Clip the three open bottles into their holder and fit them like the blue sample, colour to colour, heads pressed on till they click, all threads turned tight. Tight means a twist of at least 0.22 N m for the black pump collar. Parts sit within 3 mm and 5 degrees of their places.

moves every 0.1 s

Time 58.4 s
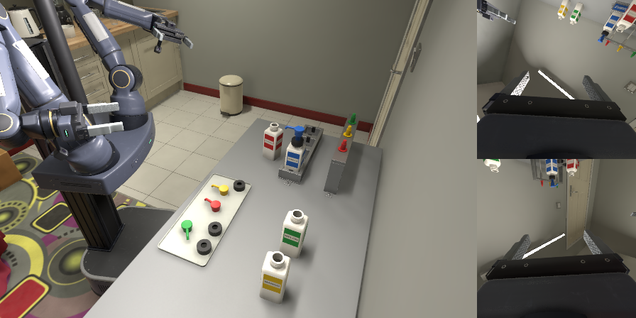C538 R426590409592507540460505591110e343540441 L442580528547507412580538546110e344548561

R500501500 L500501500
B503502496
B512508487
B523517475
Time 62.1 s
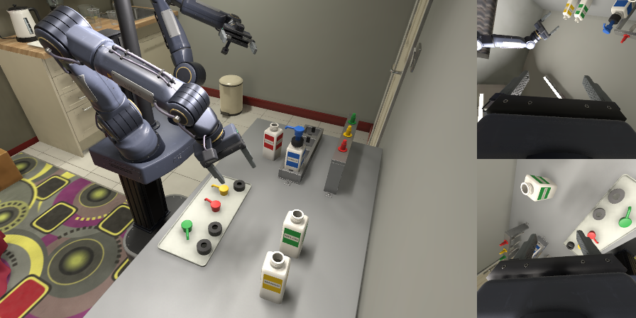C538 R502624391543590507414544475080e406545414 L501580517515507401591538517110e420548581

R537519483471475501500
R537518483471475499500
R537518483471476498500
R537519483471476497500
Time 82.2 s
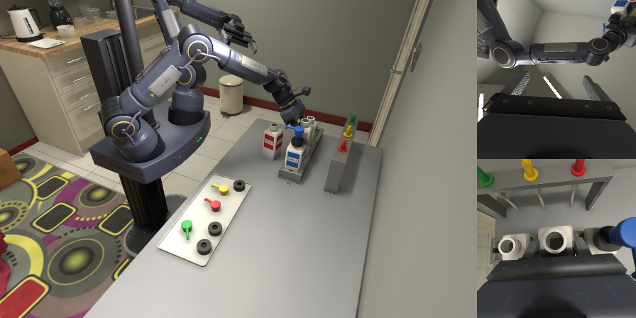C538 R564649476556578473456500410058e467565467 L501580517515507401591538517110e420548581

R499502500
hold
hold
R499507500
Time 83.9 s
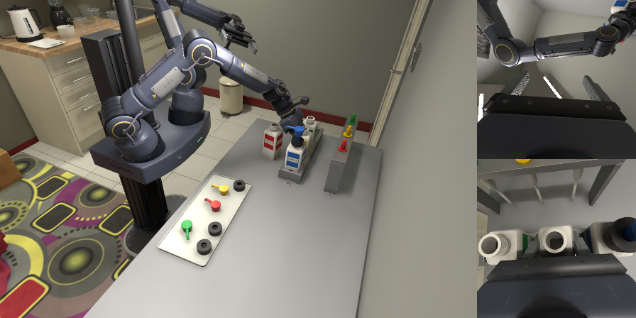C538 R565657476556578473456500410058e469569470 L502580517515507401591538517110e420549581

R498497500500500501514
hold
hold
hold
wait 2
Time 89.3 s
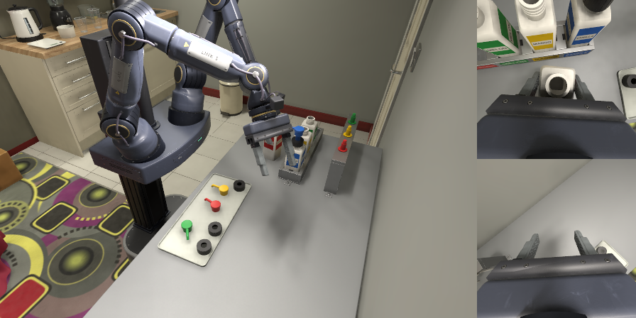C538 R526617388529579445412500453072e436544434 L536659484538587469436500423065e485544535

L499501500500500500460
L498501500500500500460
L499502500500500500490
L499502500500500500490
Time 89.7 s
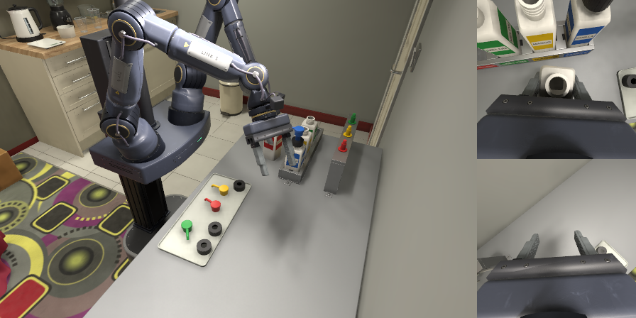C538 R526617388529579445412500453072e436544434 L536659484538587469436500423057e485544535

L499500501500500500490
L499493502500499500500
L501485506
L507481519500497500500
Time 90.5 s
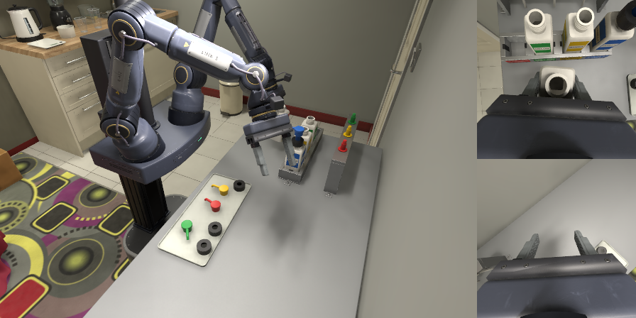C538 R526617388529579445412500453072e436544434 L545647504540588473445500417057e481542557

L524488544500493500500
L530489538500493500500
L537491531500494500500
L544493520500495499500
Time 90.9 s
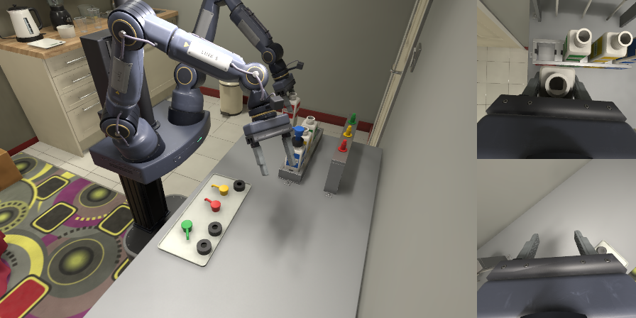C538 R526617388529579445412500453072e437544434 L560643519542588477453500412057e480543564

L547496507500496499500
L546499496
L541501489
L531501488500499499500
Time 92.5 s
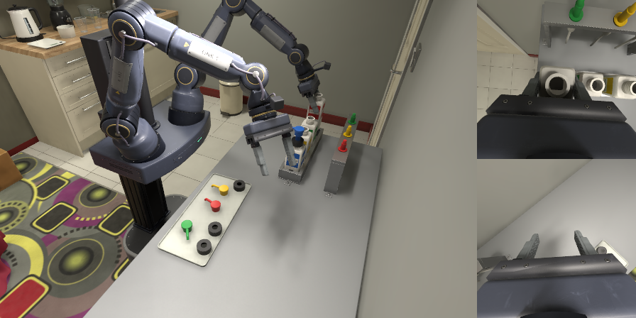C538 R526617388529579445412500453072e436544434 L583642515544587479456500410057e497551558

L500513499
L500514500
L499512500
L498510500
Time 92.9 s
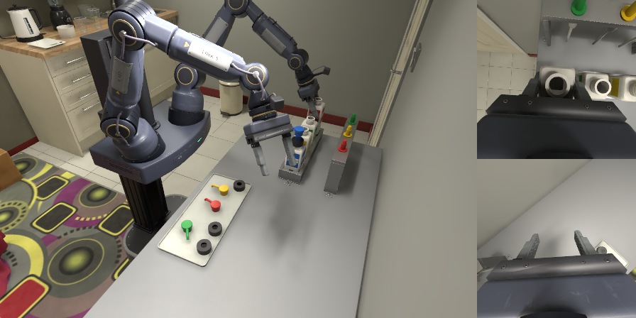C538 R526617388529579445412500453072e436544434 L583648515544587479456500410057e499553557

L498510500
L499506500
hold
hold
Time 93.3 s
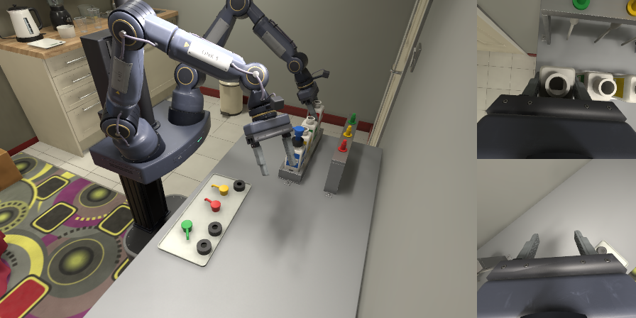C538 R526617388529579445412500453072e436544434 L583650515544587479456500410057e500554557

hold
L499508500
L499515500
L499520500
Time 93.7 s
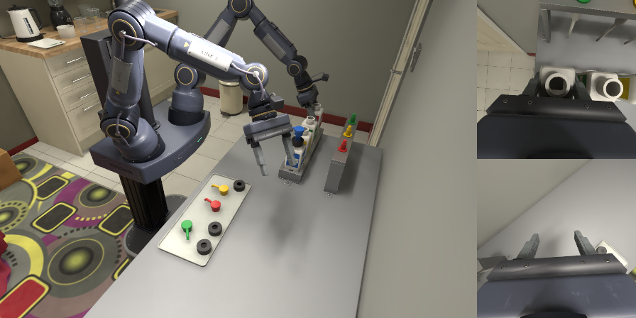C538 R526617388529579445412500453072e436544434 L583654515544587479456500410057e502555556

L498521500
L498520500
L498516500
L498516500
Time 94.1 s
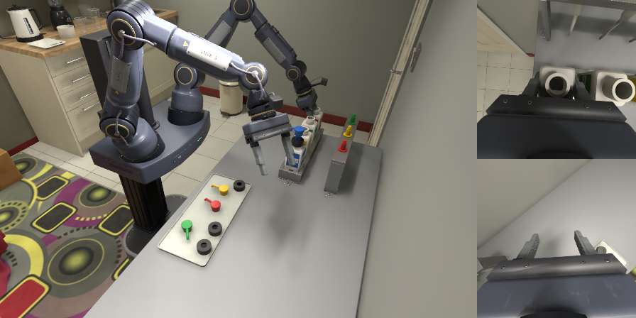C538 R525617388529579445412500453072e437544434 L583658515545587478456500410058e504557555

L498515500
L498507500
L498500500
L498498500
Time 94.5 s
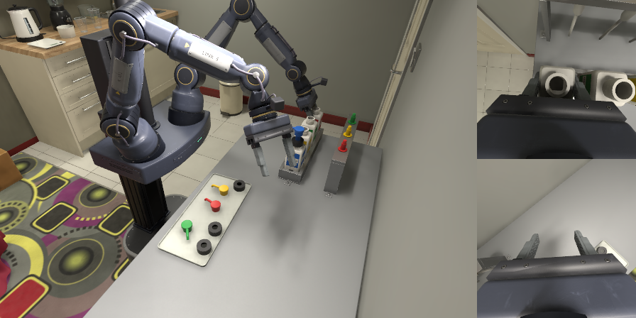C538 R526617388529579445412500453072e437544434 L583658515545587478456500410057e504556555

hold
hold
hold
L498498500501500502515
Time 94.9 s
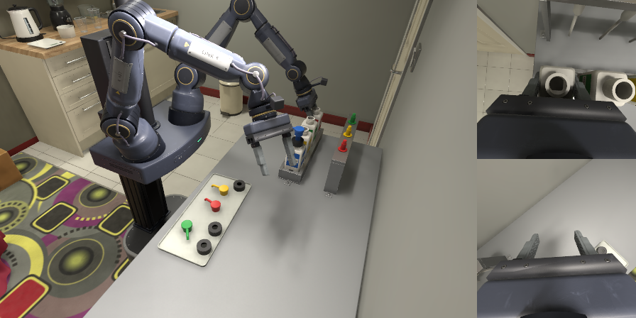C538 R526617388529579445412500453072e436544434 L583658515545587478456500410057e504556555

hold
hold
hold
hold
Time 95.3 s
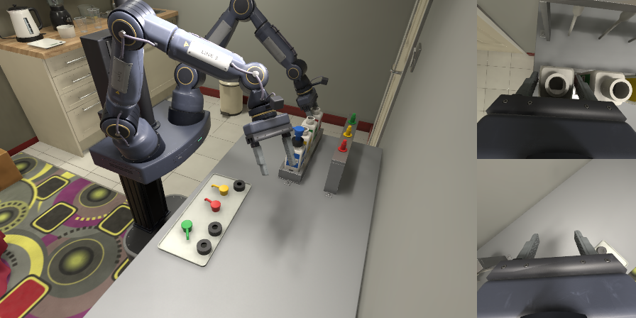C538 R526617388529579445412500453072e436544434 L583657515544587479456500410072e503556555

hold
L498500500500500500500
L498492500
L499482500
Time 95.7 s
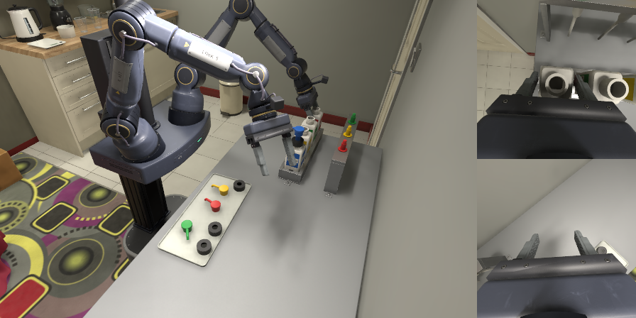C538 R526617388529579445412500453072e436544434 L583655515544587479456500410072e503555555

L499469500
L501461498500501500500
L512463489498503497500
L525470479497505495465
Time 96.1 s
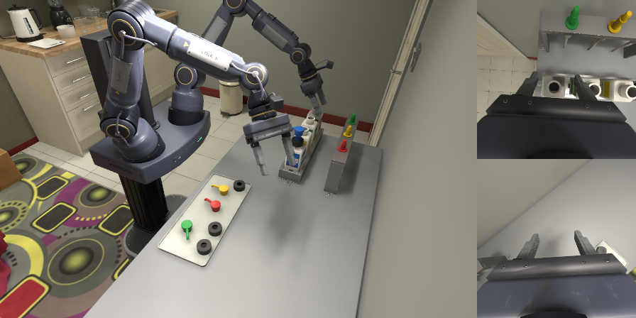C538 R526617388529579445412500453072e436544434 L587639512546586476454500411072e498552557

L534477471496506493500
L536481469496507492500
L534485470496507493500
L532489472495507493500
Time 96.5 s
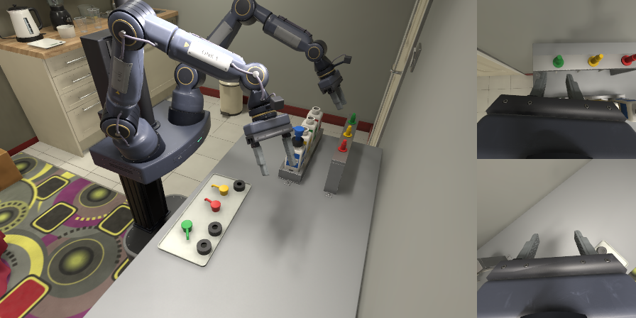C538 R526617388529579445412500453072e436544434 L602631499551579466445500417037e506558554

L524497479496505494500
L516502487498503496500
L506503494499502498500
hold
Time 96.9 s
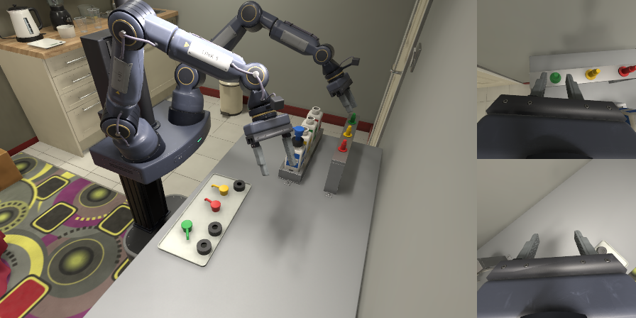C538 R526617388529579445412500453072e436544434 L609631494553576462441500419037e512564552

hold
hold
L503506496
L508513493
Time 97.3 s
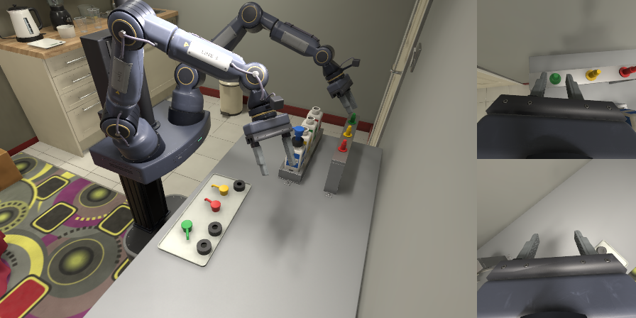C538 R526617388529579445412500453072e436544434 L610633493552576462441500419037e512564552

L508520493
L506522496500500500486
L503517499
L500511500
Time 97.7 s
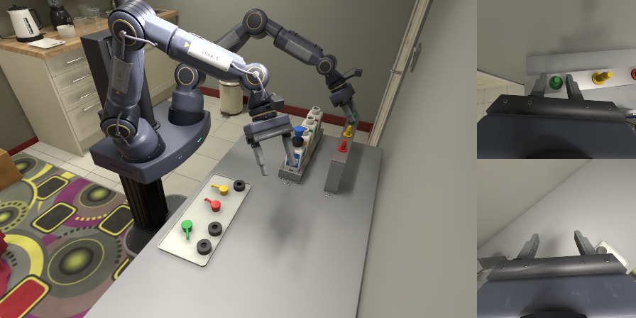C538 R526617388529579445412500453072e436544434 L612641491552576462441500419037e516570550

hold
hold
hold
L499500500500500499476
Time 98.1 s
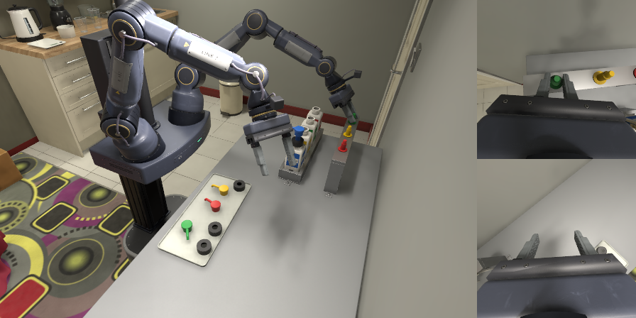C538 R526617388529579445412500453072e436544434 L612642491553576462441500419017e517570550

hold
L498501500500500500500
hold
L498496500
L499487500
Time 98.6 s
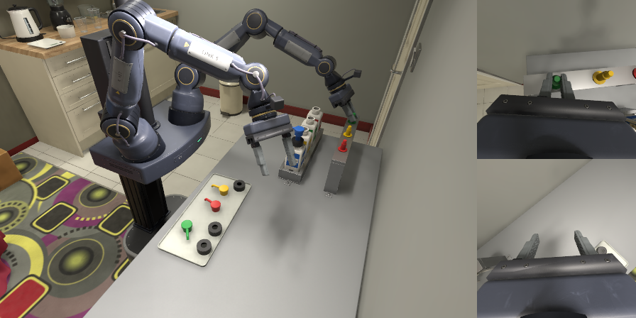C538 R526617388529579445412500453072e436544434 L612641492553576462441500419016e516570550

L499474499
L499463499
L499456500
L499452501e493491501
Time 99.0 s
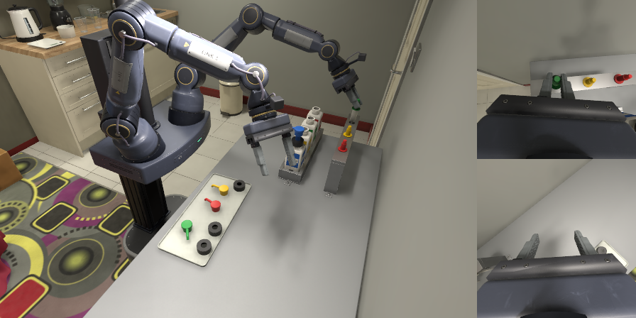C538 R526617388529579445412500453072e436544434 L612624491553576462441500419016e513565550

L498449500e493492499
L498450500e494494496
L493452500
L483456502
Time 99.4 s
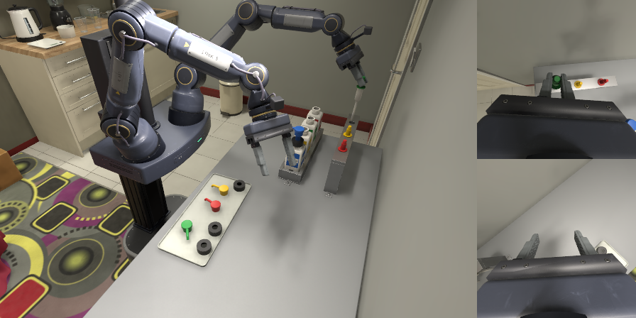C538 R526617388529579445412500453072e436544434 L610603491553576462441500419016e510561549

L470466503
L457481504
L450495505
L448504506
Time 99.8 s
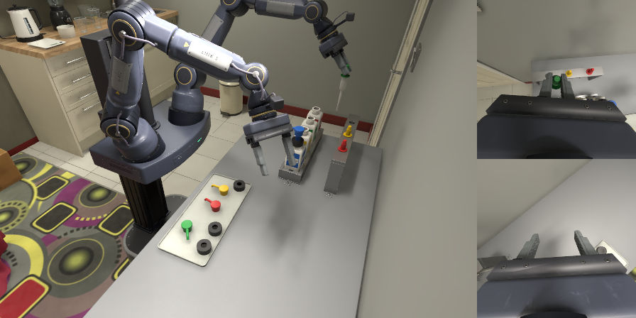C538 R526617388529579445412500453072e436544434 L592596493553575462441500419016e496550555

L450510505
L454511504
L463511504
L473510503
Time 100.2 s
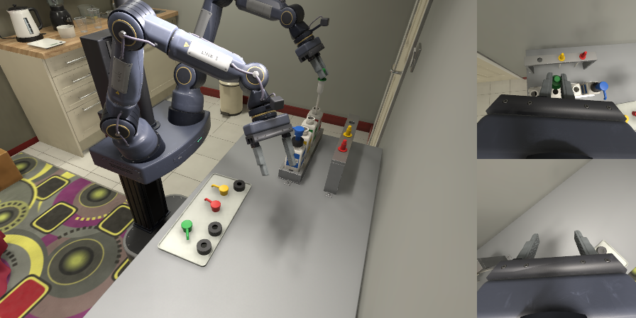C538 R526617388529579445412500453072e436544434 L575600495553575462441500419016e481543562

L484508501
hold
hold
hold
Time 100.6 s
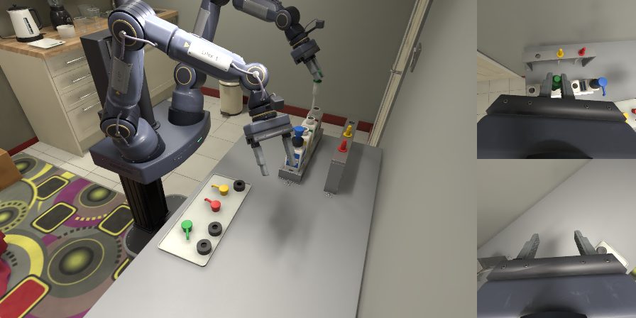C538 R526617388529579445412500453072e437544434 L572601495553576462441500419016e479543563

L499510501
L499522501
L499536501
L499544501500499500500
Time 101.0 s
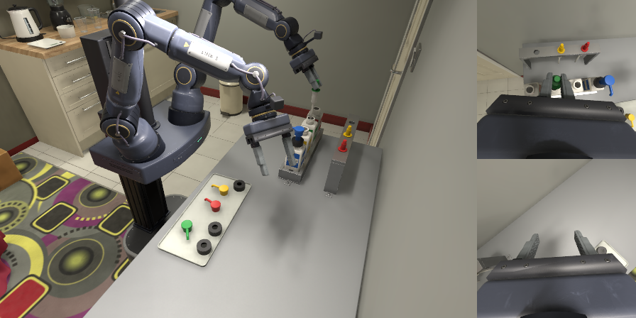C538 R526617388529579445412500453072e436544434 L572613496553576462441500419016e481543563

L499544501
L499537500
L498533500
L498531500
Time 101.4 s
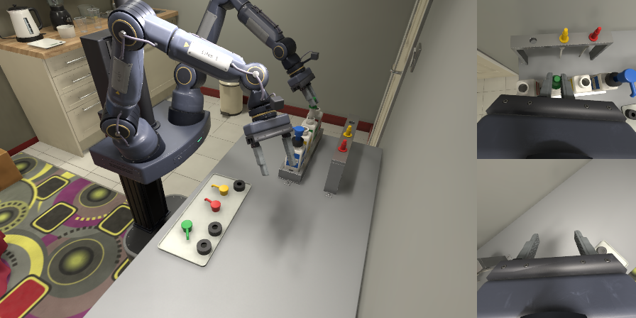C538 R526617388529579445412500453072e436544434 L572629495553576462441500419016e487545560

L498528500
L499525501
L499520500
L499513500
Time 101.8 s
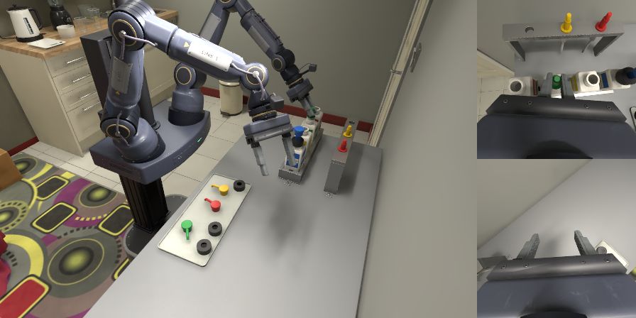C538 R526617388529579445412500453072e436544434 L573638495553576462441500419016e491547557

L498507500
hold
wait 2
L499501500500500500520
hold
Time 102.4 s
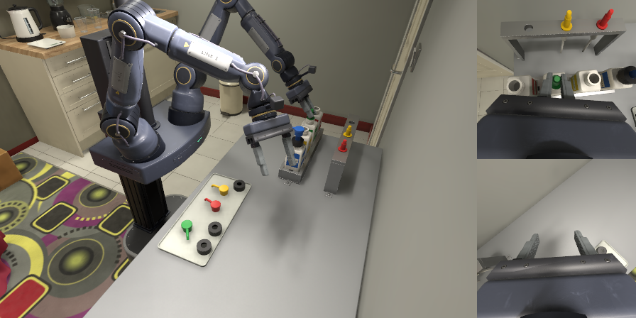C538 R526617388529579445412500453072e436544434 L572639496553576462442500419016e492548556

hold
hold
hold
hold
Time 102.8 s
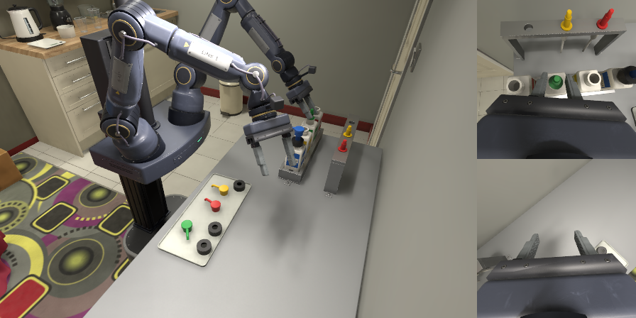C538 R526617388529579445412500453072e436544434 L572639495553576462442500419036e492548556

L499496500
L499487500
L501479495
L504475486
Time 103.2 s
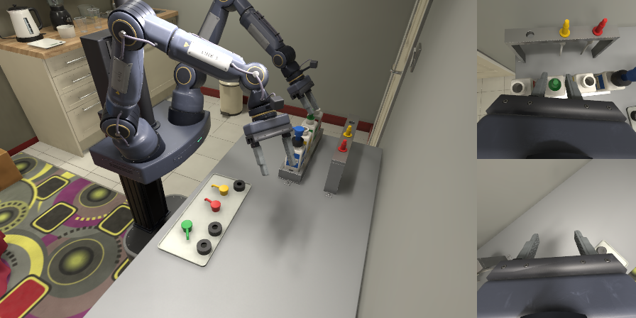C538 R526617388529579445412500453072e436544434 L573633494553576462442500419036e490547557

L507478473500500500503
L511485461
L513492454
L513495454
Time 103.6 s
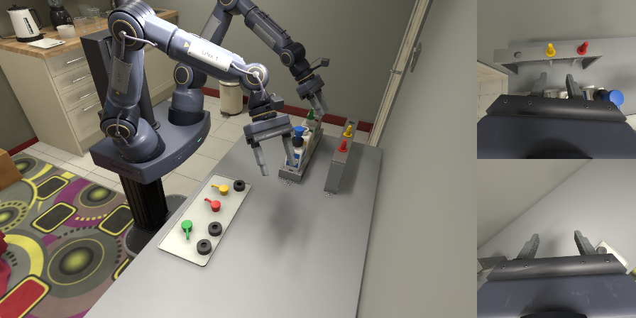C538 R526617388529579445412500453072e436544434 L578627477553576462442500419039e494548548

L513495453
L513497454
L512501456
L511506458
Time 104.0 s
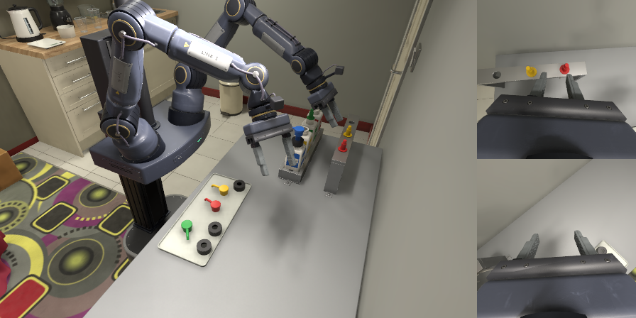C538 R526617388529579445412500453072e436544434 L584626457553576462442500419039e501554534

L509511467499500499500
L505514481
L502511492
L500505498
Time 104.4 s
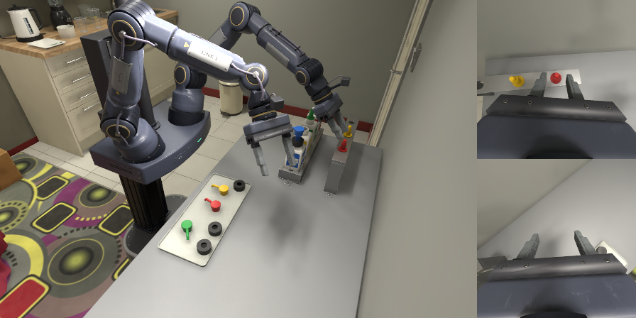C538 R526617388529579445412500453072e436544434 L587631449553576462442500419039e504559525

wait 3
L499501501
hold
L499501502
hold
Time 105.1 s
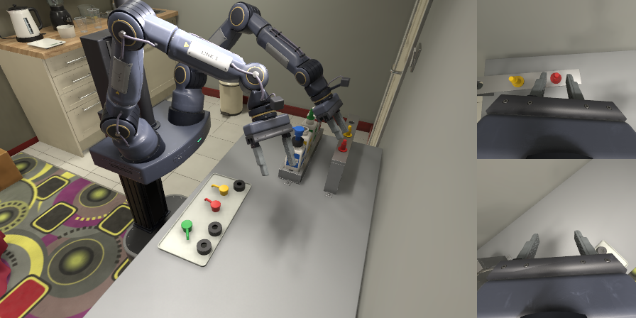C538 R526617388529579445412500453072e436544434 L587631450553575462442500419039e504559525

hold
hold
L503507497
L507514494
L508520493
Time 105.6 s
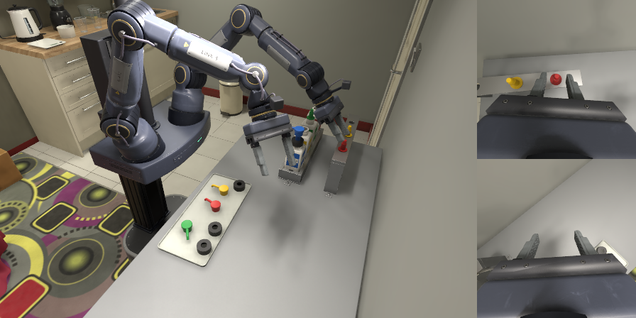C538 R526617388529579445412500453072e436544434 L588634448553575462442500419039e506561523

L506522495500500500485
L503518497
L500511499
L498505500
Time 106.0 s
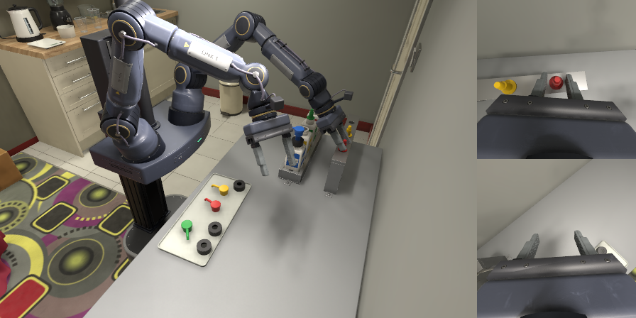C538 R526617388529579445412500453072e436544434 L591641447553576462442500419029e509565520

hold
hold
L499500501500500500476
hold
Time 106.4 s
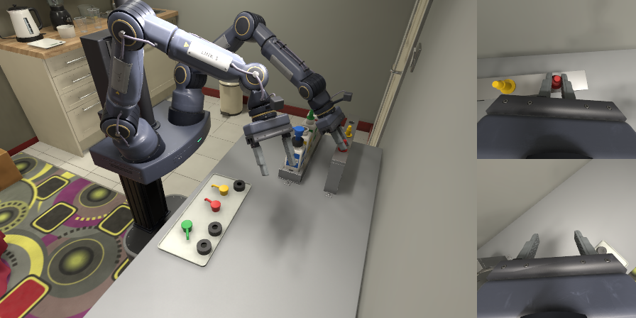C538 R526617388529579445412500453072e436544434 L590642447553576462442500419016e509565520

hold
hold
L499499500
L499491500e502499505
L499481500
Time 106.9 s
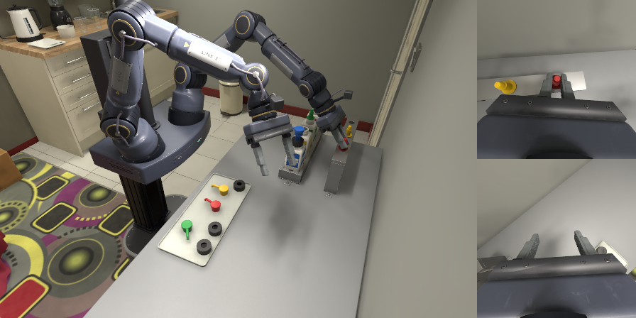C538 R526617388529579445412500453072e436544434 L590639446553576462442500419016e509565521

L499469502
L499458501
L499450500
L499450500
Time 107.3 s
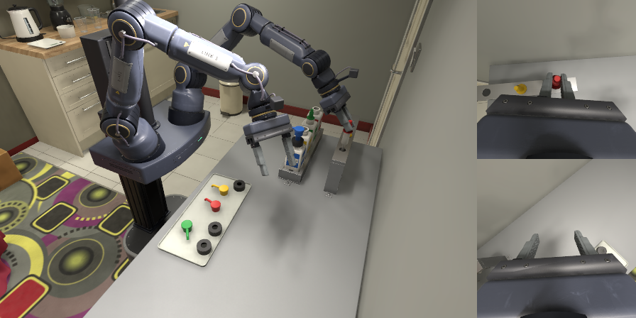C538 R526617388529579445412500453072e436544434 L590620447553576462442500419016e506561524

L499449501
L499452506
L497460521
L495474538
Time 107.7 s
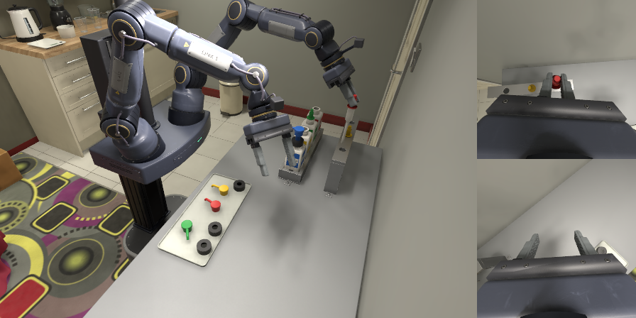C538 R526617387529579445412500453072e436544434 L590602452553576462442500419016e503556528

L494486549
L493493551
L493498551
L493500551
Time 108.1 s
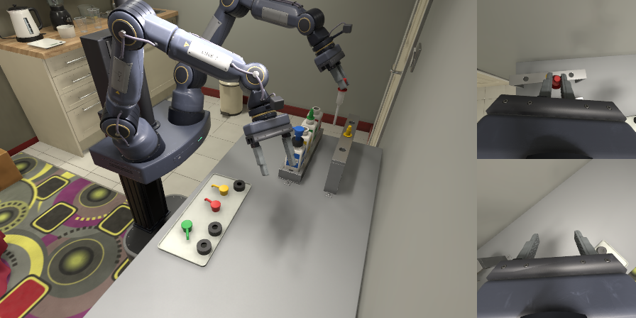C538 R526617388529579445412500453072e436544434 L587599475553575462442500419016e496549545

L493501552
L493501551
L493501550
L493502551
